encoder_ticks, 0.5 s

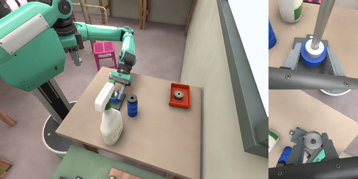R joints 116 8 -78 97 -63 101 -143, 421 81 250, 0 0 -100, -84 54 0, 34. L joints 57 60 -58 118 -75 45 -33, 546 141 44, 23 -84 -50, -97 -26 -1, 47. Torso joints 591. Base. Camera 902 -155 614, -40 52 -76, 79 61 0
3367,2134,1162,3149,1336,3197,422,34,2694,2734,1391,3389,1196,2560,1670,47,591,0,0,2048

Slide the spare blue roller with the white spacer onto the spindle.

3367,2134,1162,3148,1336,3197,422,0,2688,2735,1390,3388,1197,2556,1663,64,591,0,0,2048
